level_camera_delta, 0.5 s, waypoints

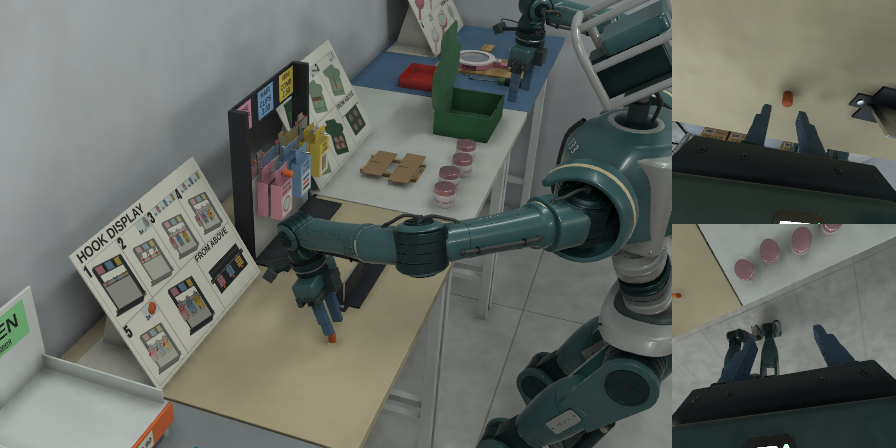R 446 750 1868, -5 100 3, 52 0 85, 79. L 0 1008 1294, 32 94 -12, 36 0 93, 36. Base. Camera 1056, 0 52 86, 100 -1 0

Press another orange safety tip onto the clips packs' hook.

L498532503499501500471
